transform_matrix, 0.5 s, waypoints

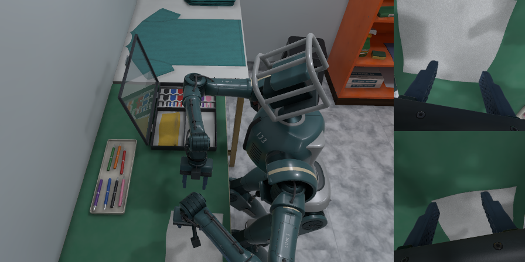R 345 131 107, 7 16 -98, -100 3 -6, 60. L 352 289 107, 6 -18 -98, 100 -4 7, 59. Base. Camera 315 786 1148, 2 -66 -75, -100 -3 0
right matrix: -0.017 -0.998 0.067 0.345 -0.987 0.028 0.160 0.131 -0.162 -0.064 -0.985 0.107; gripper: 0.060
left matrix: 0.055 0.997 0.057 0.352 0.982 -0.044 -0.183 0.289 -0.180 0.066 -0.981 0.107; gripper: 0.059
base: 0.000 0.000 0.000

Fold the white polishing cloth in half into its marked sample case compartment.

right matrix: -0.030 -1.000 0.006 0.334 -0.985 0.030 0.168 0.204 -0.168 -0.001 -0.986 0.110
left matrix: 0.044 0.999 -0.004 0.344 0.984 -0.044 -0.175 0.363 -0.175 0.003 -0.984 0.110
